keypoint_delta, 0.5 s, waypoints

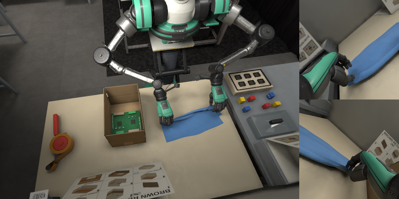R 106 870 375, 8 96 -27, 29 -28 -92, 0, tips 17 45 122, 22 59 125, 5 58 125, -12 53 121, -27 56 109. L 364 844 452, 5 99 -16, -19 17 97, 26, tips 15 -27 124, 21 -68 125, 4 -68 125, -13 -68 122, -28 -69 109. Base. Camera 1711, 0 86 51, 100 0 0

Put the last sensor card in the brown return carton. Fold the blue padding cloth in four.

R500501500t503530482i498479491m500490496r500500500l500500500 L515478466511499538466508510t500508500i500493500m500493500r500493500l501493500 B500500500
